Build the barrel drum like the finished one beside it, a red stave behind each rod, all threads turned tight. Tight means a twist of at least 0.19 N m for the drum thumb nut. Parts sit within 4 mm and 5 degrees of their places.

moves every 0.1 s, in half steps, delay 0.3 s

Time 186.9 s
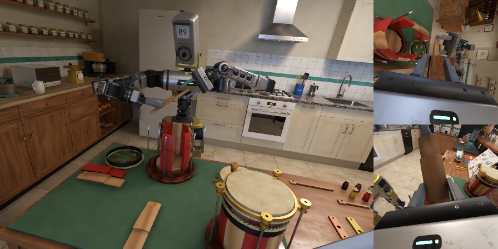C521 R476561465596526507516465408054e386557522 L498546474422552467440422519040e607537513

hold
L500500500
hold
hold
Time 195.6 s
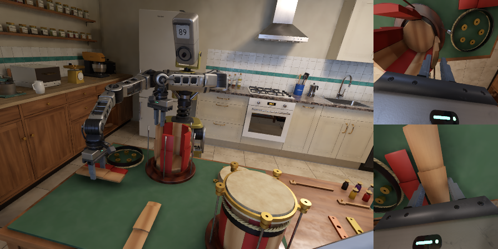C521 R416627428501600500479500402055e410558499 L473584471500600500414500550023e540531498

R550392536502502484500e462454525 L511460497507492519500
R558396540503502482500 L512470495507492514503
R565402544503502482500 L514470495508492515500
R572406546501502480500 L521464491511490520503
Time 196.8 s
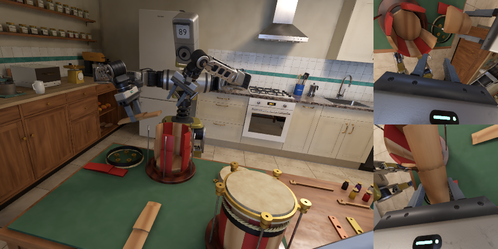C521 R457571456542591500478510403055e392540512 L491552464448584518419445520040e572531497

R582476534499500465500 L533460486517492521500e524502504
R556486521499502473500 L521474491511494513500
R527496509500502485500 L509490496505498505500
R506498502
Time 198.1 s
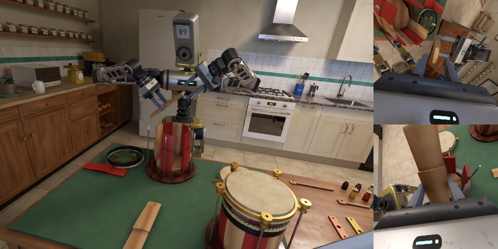C521 R482563468568573500482516403055e392543512 L504541460429567523432427501040e582533500

R502500501 L502500501 B500500558
B500500565
B500500572
R502500501 L502500501 B500500576
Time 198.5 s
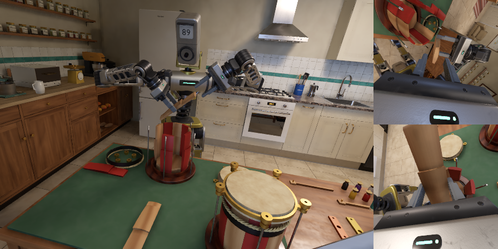C521 R498563466568573509496516401055e402543498 L520541462427567513432427491040e592533512

B500500579
B500500580
R500498500 B500500579
B500500577
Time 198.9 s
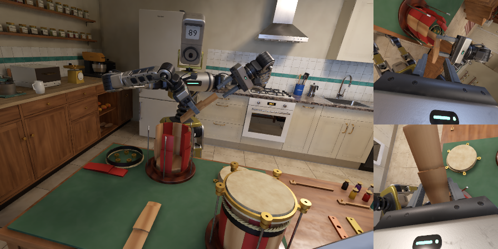C521 R523563468564573524518516403055e422543477 L546541468425566497436427476040e605534534

B500500573
B500500567
B500500559
R498500499 B500500550
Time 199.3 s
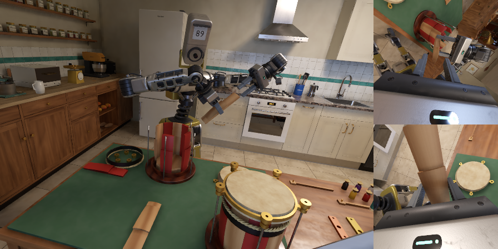C521 R548563475557573538540516410055e447543462 L570541481428566480443427462040e612534558

B500500540
B500500529
R499500498 L499500498 B500500518
hold
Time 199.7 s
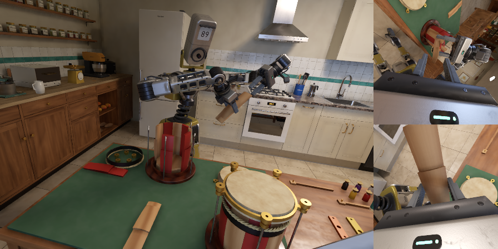C521 R563563484550573546553516417055e466543455 L584541493432566469450427454040e614534576

R497498497 L497500497
hold
hold
hold
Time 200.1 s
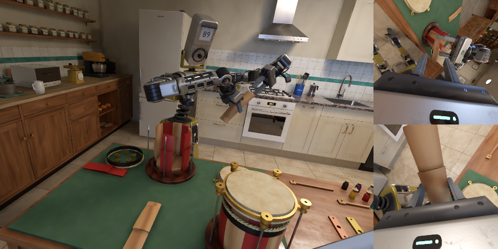C521 R566563485549573548556516418055e470543454 L586541495433566467451427452040e614533579

L486512492
L471524486
L465530482
L471528486
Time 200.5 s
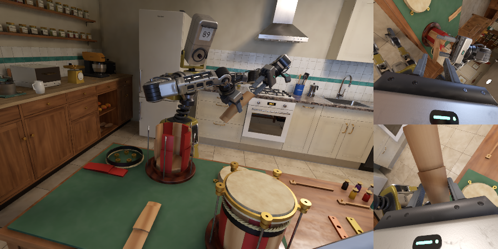C521 R565563485549573548556516418055e469543454 L585541495433566467451427452040e614534578

L478522490
L485514494
L492506498
L496502499
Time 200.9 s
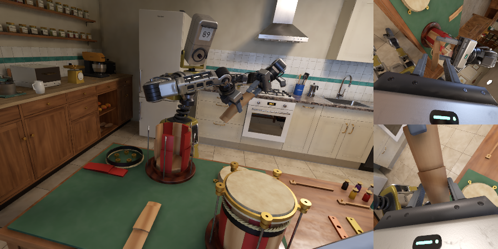C521 R565563485549573548556516418055e469543454 L579547491433566467451427452040e613537577

hold
L500500500500500500460
hold
hold
hold
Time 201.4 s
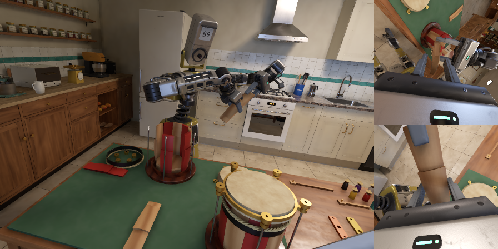C521 R565563485549573548556516418055e469543454 L578548491433567467451427452040e613538577

hold
hold
R500500500500500500520
hold
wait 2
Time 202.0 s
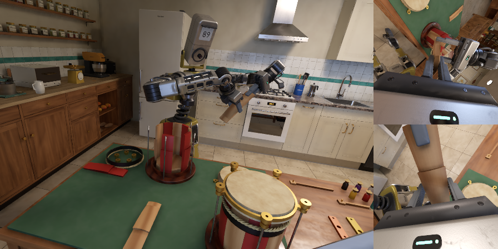C521 R565563485549573548556516418055e469543454 L578548491433567467451427452012e613538577

R495494497 L500500500
R490486491 L502502501
R484476483 L505506503
R479470480 L507510506
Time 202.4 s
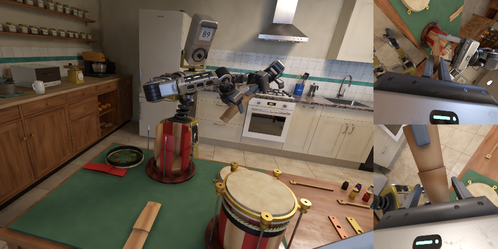C521 R565562485549573548556516418075e469542454 L578548491433567467451427452012e613538577

R474466474501502502500 L507508506
R468464465503506505500
R466474458506510510500 L499500502
R466488456507514512500
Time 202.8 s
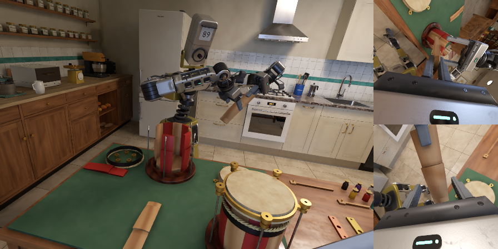C521 R561556480549573548555517418075e466541454 L579550492433567467451427452012e614539578

R469500454508516515500
R467504452510518517500
R460510442510524523500
R446514425511530528500e480494505
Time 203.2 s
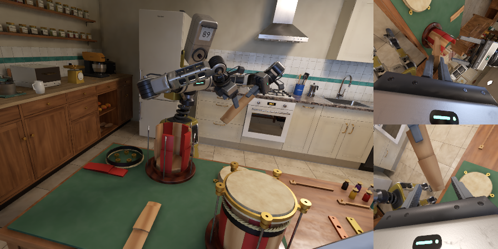C521 R554553471547575547545525414075e463540455 L579550492433567467451427452012e614539578

R436522414512536532500e478492506
R429528409513540535500e475496508
R427534410511544536500
R424540411507544535500
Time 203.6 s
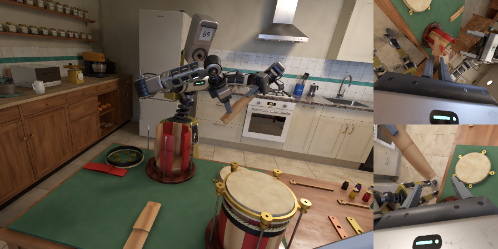C521 R543556456541580544520539410075e458539455 L579550492433567467451427452012e614539578

R424546413505544535497
R423552415503546534500
R425556418499548533500
R426558420497550532500
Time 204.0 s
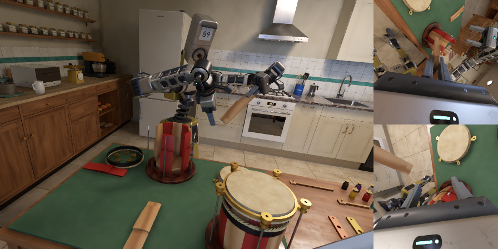C521 R528564436533587537480545413072e455540456 L579550492433567467451427452012e614539578

R426562422494550529500
R425566424492552529500e486502507
R427570426491554527500
R428572429487554524500
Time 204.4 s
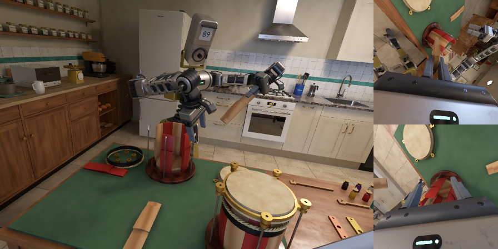C521 R512576419523594525441534427072e453542457 L579550492433567467451427452012e614539578

R429576431484556523497
R429578433480558521500
R432578436477558517500
R434580439475560514500
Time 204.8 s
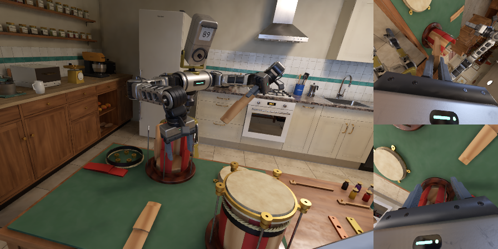C521 R497592403512599510412515456068e450544458 L579550492433567467451427452012e614539578

R442574447474556512500
R452566456475550508500
R464554465478540504500
R474544474483530502500
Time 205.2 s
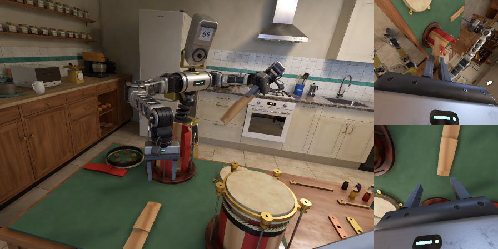C521 R485607391503600492400502491069e448547458 L579550492433567467451427452012e614539578

R483542485489518501500
R492550492494508500500
R497546497
R500524500
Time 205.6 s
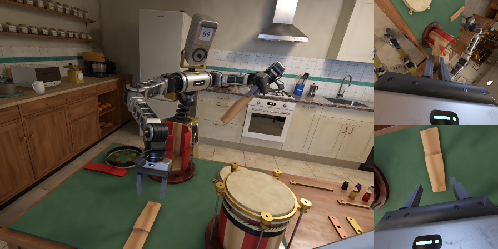C521 R477619384495597477402500519069e447551459 L579550492433567467451427452012e614539578

hold
R502498501500502500500
hold
R500500500500500500500
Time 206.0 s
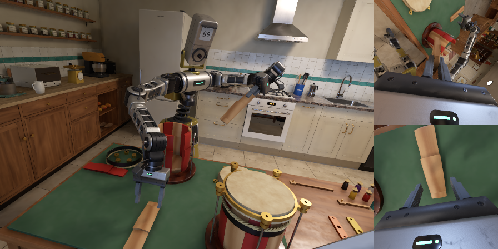C521 R477625383495597476402500520069e448552459 L579550492433567467451427452012e614539578

hold
R502508501
R504526501
R504540501e517506492
R502542501
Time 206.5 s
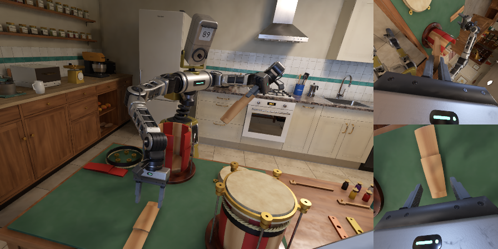C521 R477626383495597476402500520069e448553458 L579550492433567467451427452012e614539578

R502538499
R502538501
R500528500
R500514500
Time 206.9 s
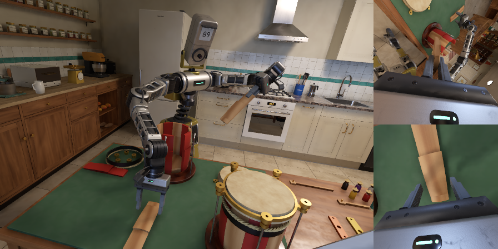C521 R478634384495597476402500520069e452555457 L579550492433567467451427452012e614539578

hold
hold
R499500502500502500460
R499500502500502500460
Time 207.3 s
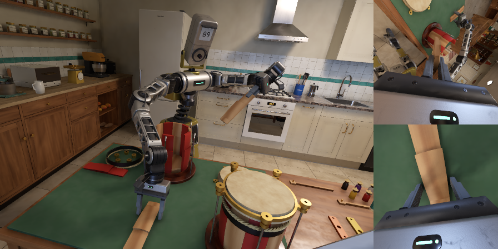C521 R478638383495597476402500520069e453556457 L579550492433567467451427452012e614539578

R500500500500500500460
R500500500500500500490
R500494500500500500490
R500472500500500500490
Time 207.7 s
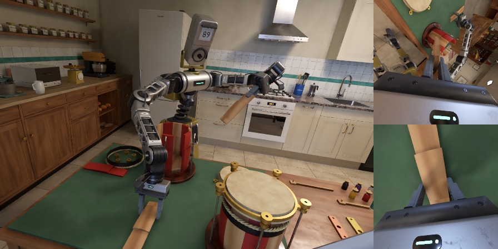C521 R478638384495597476402500521054e453556457 L579550492433567467451427452012e614539578

R500446500500498500500
R502430501499492502500
R506422502499484502500
R514406504500472506500
R519390505499458510500
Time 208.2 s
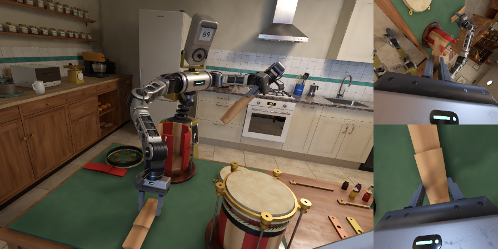C521 R478631384495597476402500520054e449553458 L579550492433567467451427452012e614539578

R524382511501448513500
R525382515501444513500
R528384520503442513500
R531386525503440513500e501470502
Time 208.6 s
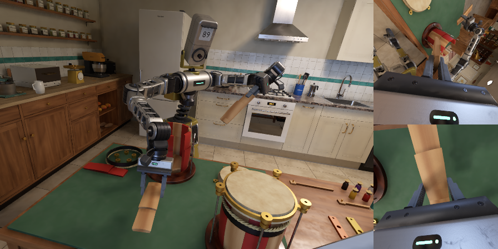C521 R481610385496597475400495495054e445548460 L579550492433567467451427452012e614539578

R532398529502440515500
R527414530503444513500
R522438527503454511500
R517452521504464509500
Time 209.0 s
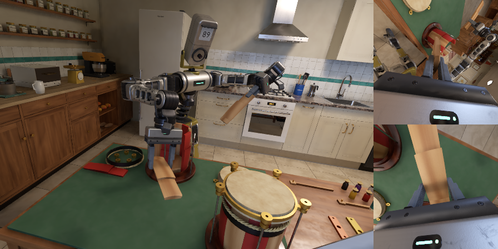C521 R487585390498597474413486454054e444542460 L579550492433567467451427452012e614539578

R519454528504462509500
R525448538506452510500
R531444548505444512500
R532446556507438512500
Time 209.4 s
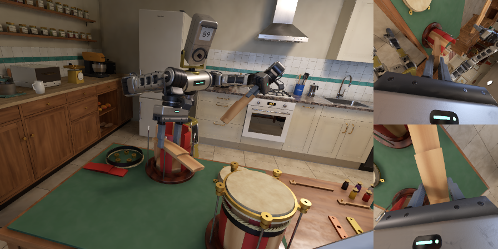C521 R491572395498597476434481428054e446539460 L579550492433567467451427452012e614539578

R532454565509434513500
R533460571510432511500
R533468577510434509500
R532476581512434509500e501484502
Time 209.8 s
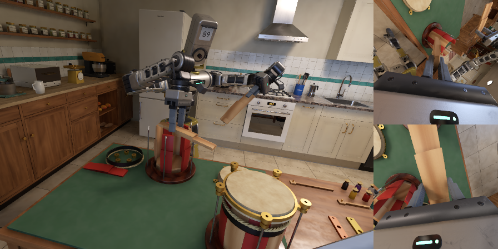C521 R497561406499598479472480406054e447537459 L579550492433567467451427452012e614539578

R533484585512434509500e497480505
R531490591512434507500e494478507
R530498597515434504500e492486506
R529504599516436502500e497492503
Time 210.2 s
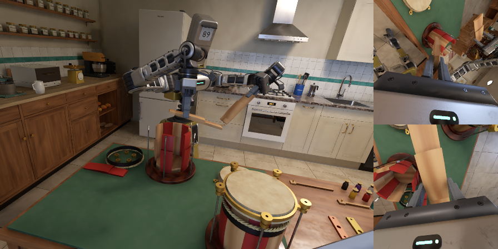C521 R504554423499599486522487403054e447534460 L579550492433567467451427452012e614539578

R526508590514444502500
R520510572512458501500
R511506542508476500500
hold
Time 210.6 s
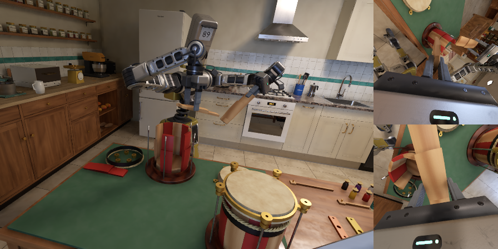C521 R509554443500600495565497424054e447532461 L579550492433567467451427452012e614539578

hold
hold
hold
hold
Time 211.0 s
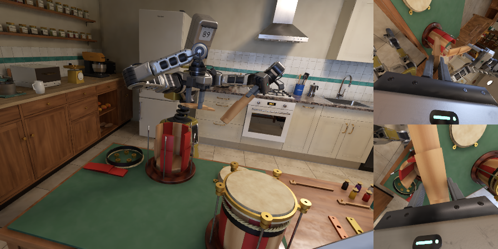C521 R511555451500600500576500435054e447532460 L579550492433567467451427452012e614539578

B500500508
R500500500 B500500521
R502500501 B500500536
R504500501 L503500503 B500500549
B500500561
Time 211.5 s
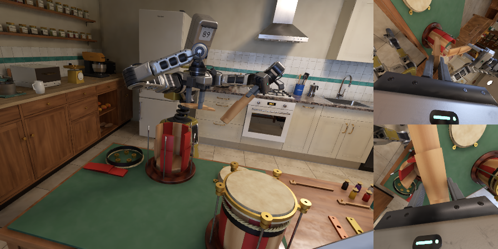C521 R513555451500600500576500436054e450532459 L580550493434567466451427452012e614539581

B500500569
R501498502 L502498501 B500500573
B500500574
B500500572
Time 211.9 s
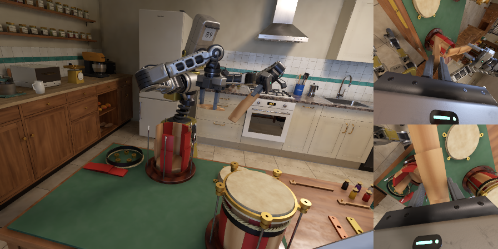C521 R533555454500600500585500448054e471532452 L593550506440567456460427445012e612539600

B500500566
B500500557
L498500499 B500500546
R499500498 B500500533
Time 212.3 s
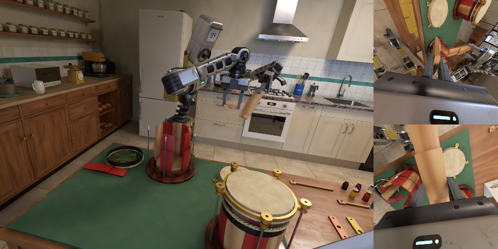C521 R559555464500600500595500468054e499532448 L606550528451567444473427437012e605539623

B500500518
L499500498 B496500505
R496500499 B484500499
B472500499
